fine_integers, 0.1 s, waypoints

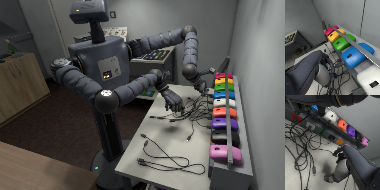R 440 173 101, 0 0 -100, 97 25 0, 50, tips 15 2 124, 15 91 125, 6 43 74, -10 40 66, -21 39 59. L 491 371 133, 28 11 -95, 41 -91 2, 0, tips 19 -38 106, 19 -52 108, 6 -45 63, -10 -43 56, -22 -42 51. Base. Camera 947 -409 672, -69 51 -51, 63 77 -8
43999,17297,10106,-19245,-24783,1,4978,1520,229,12439,1541,9077,12510,598,4338,7436,-1006,4030,6622,-2101,3884,5928,49101,37114,13340,-29918,-6447,-4666,0,1896,-3822,10647,1906,-5160,10829,636,-4466,6271,-1015,-4308,5550,-2201,-4197,5054,0,0,0

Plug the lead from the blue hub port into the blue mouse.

43990,17297,10106,-19206,-24832,15,4919,1496,255,12446,1548,9045,12506,596,4339,7445,-1015,4037,6682,-2069,3882,5936,49199,37162,13372,-29980,-6588,-4843,16,1847,-4617,10222,2112,-4329,10293,631,-4477,6277,-971,-4191,5672,-2146,-4155,5090,-8,1,4
